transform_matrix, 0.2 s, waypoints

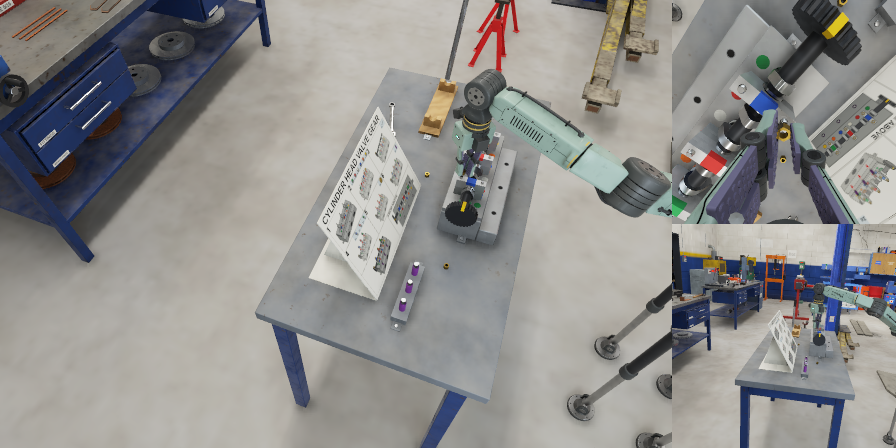R 771 241 195, 0 1 -100, 55 83 1, 11. Base. Camera 499 1117 1107, 38 -47 -80, -80 -60 -3
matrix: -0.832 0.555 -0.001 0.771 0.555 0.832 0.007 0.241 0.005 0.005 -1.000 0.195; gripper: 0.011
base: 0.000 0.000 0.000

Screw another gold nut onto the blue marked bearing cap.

matrix: -0.832 0.555 0.000 0.771 0.555 0.832 0.001 0.241 0.001 0.000 -1.000 0.192; gripper: 0.007
